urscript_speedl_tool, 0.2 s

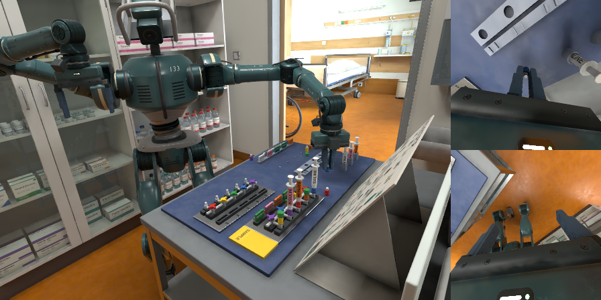R -404 153 755, 0 100 0, -97 0 -23, 110. L 320 409 820, 0 100 1, 100 0 2, 12. Base. Camera 465, -3 37 93, 100 7 0

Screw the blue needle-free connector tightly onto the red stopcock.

speedl(in_tool([0.000, 0.000, 0.000, 0.00, 0.00, 0.00]), a=5) # right
rq_move(0) # right
speedl(in_tool([-0.066, -0.175, -0.119, 0.00, -0.01, -0.85]), a=5) # left
rq_move(234) # left
set_base([0.000, 0.000, 0.00])
